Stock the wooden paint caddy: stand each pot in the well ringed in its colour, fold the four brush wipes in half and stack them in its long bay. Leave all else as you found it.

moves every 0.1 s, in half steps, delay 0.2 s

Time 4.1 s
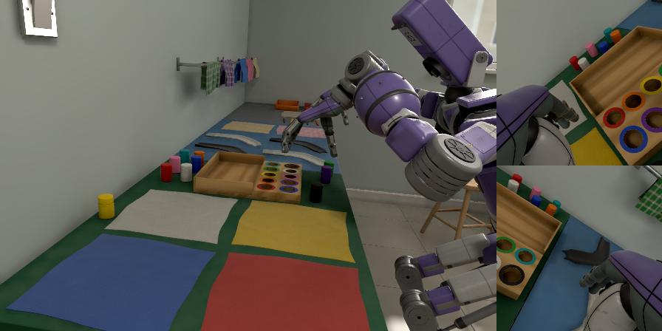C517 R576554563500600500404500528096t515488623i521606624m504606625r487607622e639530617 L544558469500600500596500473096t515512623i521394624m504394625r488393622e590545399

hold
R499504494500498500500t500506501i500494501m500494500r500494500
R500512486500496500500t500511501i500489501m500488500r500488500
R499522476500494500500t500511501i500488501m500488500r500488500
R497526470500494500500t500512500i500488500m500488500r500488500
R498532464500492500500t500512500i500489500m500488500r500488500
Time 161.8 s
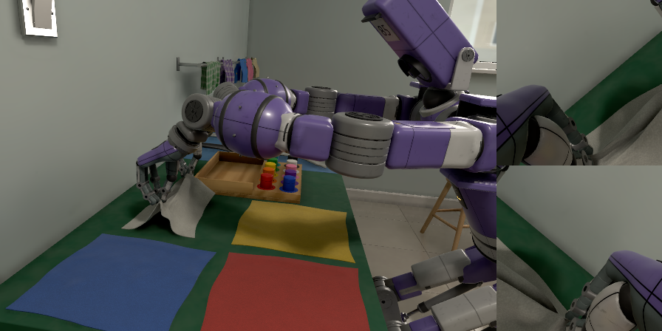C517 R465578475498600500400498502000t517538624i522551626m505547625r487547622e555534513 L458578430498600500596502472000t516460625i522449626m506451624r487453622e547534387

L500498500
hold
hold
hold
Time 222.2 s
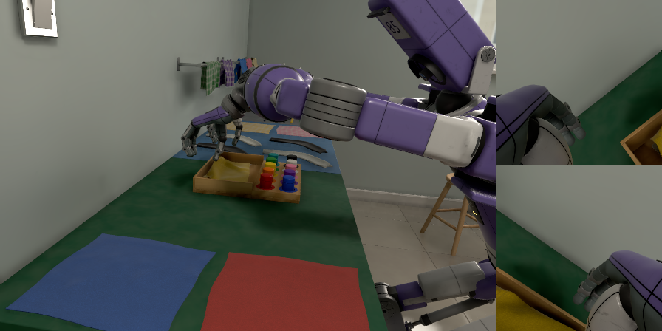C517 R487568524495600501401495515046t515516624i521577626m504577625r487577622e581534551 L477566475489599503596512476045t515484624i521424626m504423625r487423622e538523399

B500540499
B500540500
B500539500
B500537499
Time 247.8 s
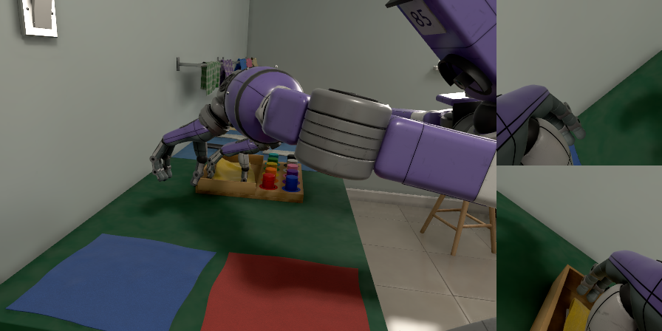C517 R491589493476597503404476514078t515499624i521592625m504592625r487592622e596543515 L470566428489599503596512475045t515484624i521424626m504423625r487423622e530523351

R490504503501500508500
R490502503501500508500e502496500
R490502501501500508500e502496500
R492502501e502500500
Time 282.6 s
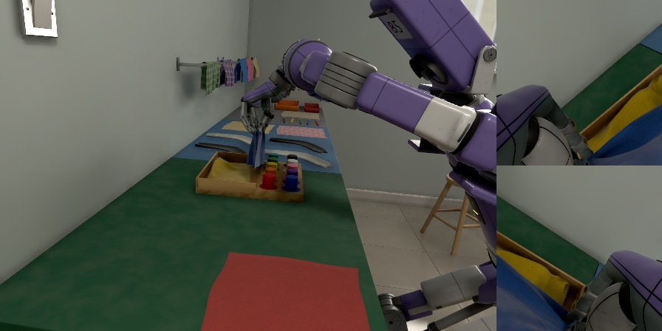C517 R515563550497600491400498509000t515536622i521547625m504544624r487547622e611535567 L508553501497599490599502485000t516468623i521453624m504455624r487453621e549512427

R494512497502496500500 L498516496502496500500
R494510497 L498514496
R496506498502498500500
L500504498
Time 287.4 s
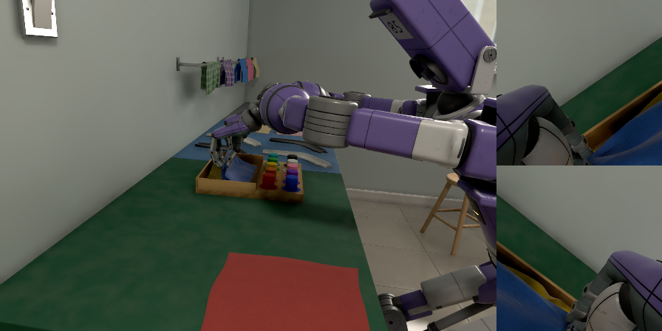C517 R492579547486599501401486506000t515536622i521547625m504544624r487547622e596540561 L486578496486599501598514488000t516468623i521453624m504455624r487453621e543532421

R486512502501500506500 L484514500499500506500e502520500
R490510501 L488510501500500504500
R494506501 L492506501
R498502500500500502500 L496502500502500502500
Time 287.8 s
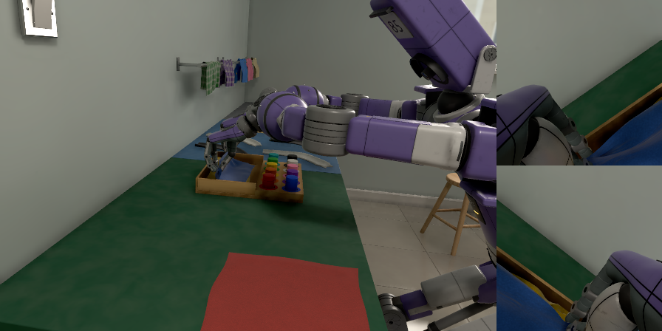C517 R488581548482598502402482507000t515536622i521547625m504544624r487547622e594542560 L483581497481598502597519487000t516468623i521453624m504455624r487453621e543536422

hold
hold
hold
hold
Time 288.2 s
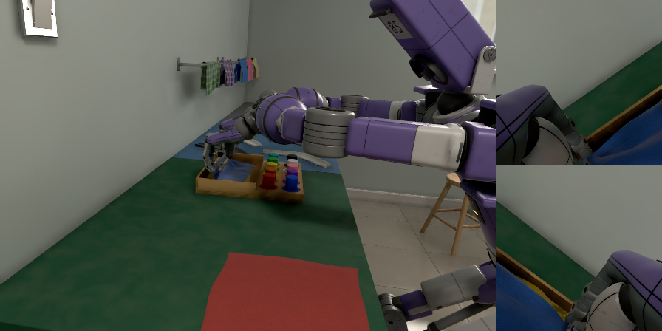C517 R487582548480598502402480507000t515536622i521547625m504544624r487547622e594543560 L481582497480598502597520488000t516468623i521453624m504455624r487453621e543537422

R496504502 L498504502500500502500
R494506501500500502500 L496510502
R492510501500498504500 L496512502500498504500
R492508501502498504500 L494512501
R494508501502498504500 L496510502500498504500
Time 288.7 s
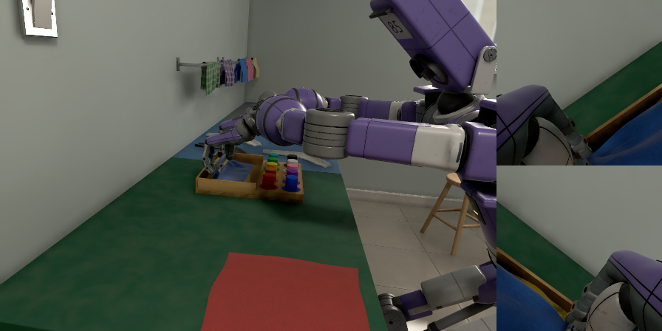C517 R486583548479598502402479507000t515536622i521547625m504544624r487547622e594543560 L481583497479598502597521488000t516468623i521453624m504455624r487453621e543537422

R494508501500500504500 L494510499502500504500
R494508501500500504500 L496508502502500504500
R494506499 L496508500
hold
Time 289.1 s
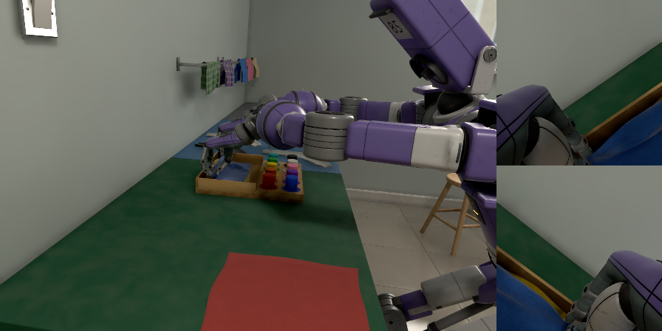C517 R485585548477597502403477506000t515536622i521547625m504544624r487547622e594544559 L480585497476597502596524489000t516468623i521453624m504455624r487453621e543539423

hold
R500500500
hold
Rt505535482i497476486m501491494 Lt504460481i497523487
Rt503525489i498488493m500501498r500507501 Lt503471488i498512494m501501497r499493502
R502498500t501500499i500510500m500516501r499517501 L502498500t500495498i500487502m500488500r499485501
R504496500t499481502i500525501m500533503r499528501 L504496500t499514501i500474501m500471501r499476501
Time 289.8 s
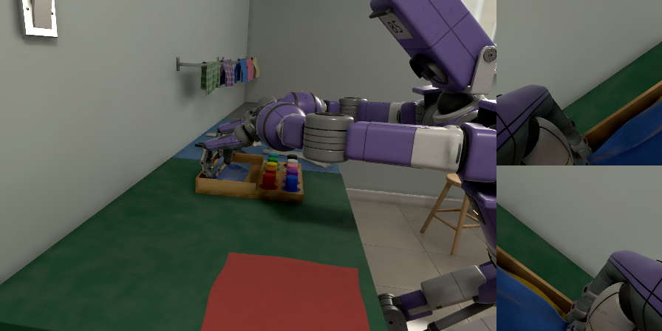C517 R484585548476597502403476505000t515536623i521547625m504544624r487547622e593545559 L480586497476597502596524489000t516468623i521453625m504455624r487453621e543539423

R504494500t499476502i498525500m500528501r500519500 L504494500t499519501i498472500m500473501r500478499
R504494500t499480502i498521500r502509499 L504494500i499480499r501486499
R504492498500500498500t500493501i499510500m500510500r501505499 L504492498500500498500t500507500i499492499r501493499
R504488498t500499500i499503500m500502500 L504488498i500498500r501497500
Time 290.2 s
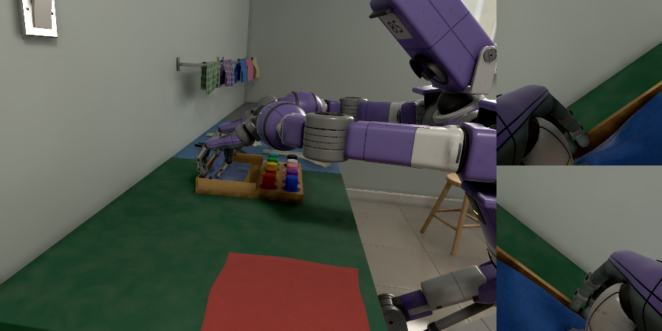C517 R485585548476597502403476505030t515523624i522568625m504570625r486572623e594544559 L480585497476597502596524489032t515476624i522430626m504429625r486430622e543539423

R504482498498500496500t500501500 L504484498498500496500
R504478500499500494500 L504478500499500494500
R502470500499500494500m500499500 L502470500499500494500
R502462498499500492500 L504460500499500492500
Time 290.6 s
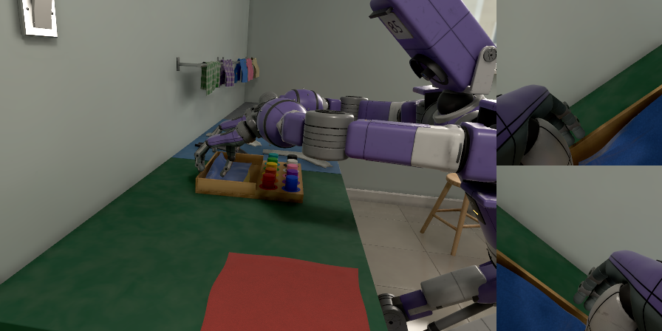C517 R486583548477597502403477506046t515517624i521577625m504578625r487577622e594543560 L481583497477597502597523489046t515484624i521423625m504423625r487423622e543538422

R504456498499500492500 L504456498499500492500
R502452498499500492500 L502454500499500492500
R502456500501500492500e489472495 L502456500499500492500
R500462498501500492500 L502462500499500492500
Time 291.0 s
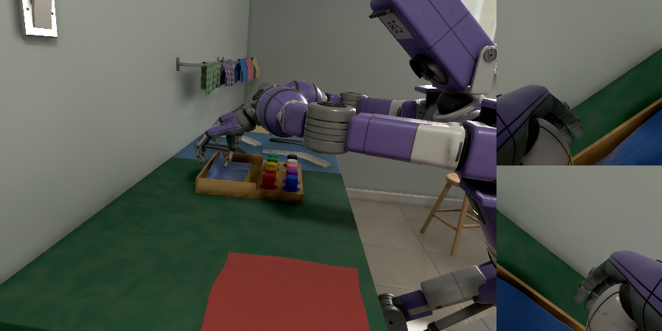C517 R487575548482598501402482506046t515517624i521577625m504577625r487577622e592540559 L482576497482598501598518489046t515484624i521423625m504423625r487423622e543534423

R500472500499500494500 L500472500501500494500
R500484500 L500484500
R500496500500500498500
R500500500
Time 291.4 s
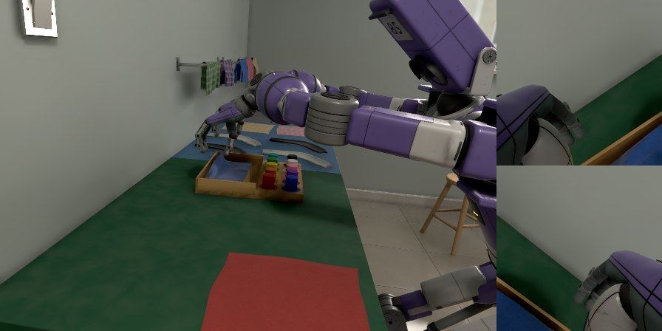C517 R487567548488599501401487506046t515517624i521577625m504577625r487577622e590536558 L482568497488599501599512489046t515484624i521423625m504423625r487423622e544530425

hold
R500500498 L498500496
R502500482 L500500480
R505500460 L503500460500500498500
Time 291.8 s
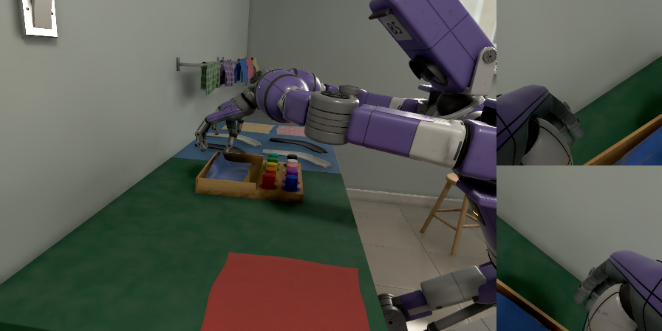C517 R487567548488599501401488506046t515517624i521577625m504577625r487577622e589535557 L482567497488599501599512489046t515484624i521423625m504423625r487423622e544530425

R505500438500502498500 L503498438
R507500424 L505498424498502498500
R509500408498502498500 L505498408498502498500e481498403
R510498398498502496500 L505498400498504496500e488496394
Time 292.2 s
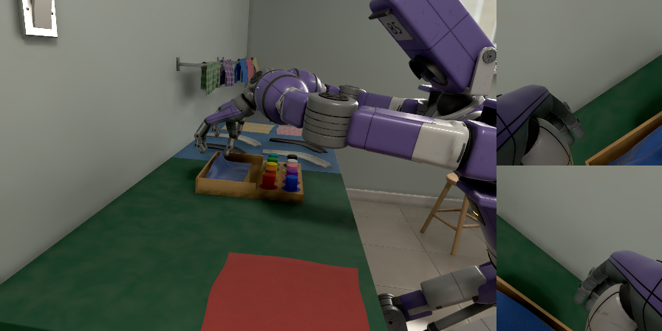C517 R488567541489599501401489506046t515517624i521577625m504577625r487577622e589535557 L483567490488599501599512489046t515484624i521423625m504423625r487423622e541530416

R510498392 L504498394e494500393
R510498392500502496500 L506498392500502496500e502502392
R510500394 L506500394500502496500e510500394
R510498392500502498500 L506498394498502496500e515500401
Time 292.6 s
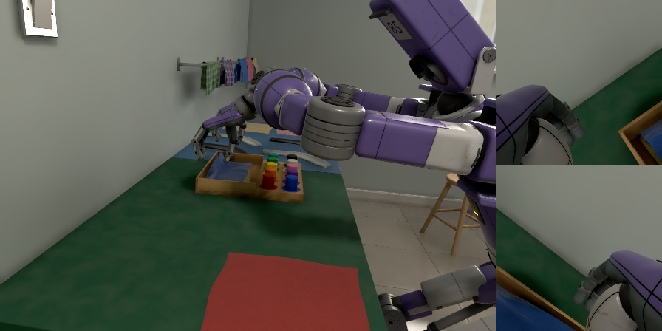C517 R490566521491600501401491508046t515517624i521577625m504577625r487577622e584534554 L484566470490599501599510487046t515484624i521423625m504423625r487423622e539530395

R510500392498502498500 L506498394498502496500
R510500394498504496500 L506498396498502496500
R512500393e454488448 L508500392500502496500
R516502393500502496500e456484445 L512502393500502496500
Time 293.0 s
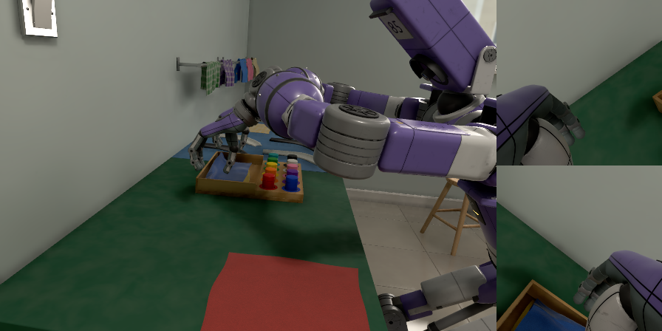C517 R492566499492600501401492509046t515517624i521577625m504577625r487577622e576533547 L485566448492600501599508485046t515484624i521423625m504423625r487423622e542531374

R520504400 L518502397498502496500
R524506398 L522502398
R528510399498500498500 L526510400498502496500
R532510397 L530510399
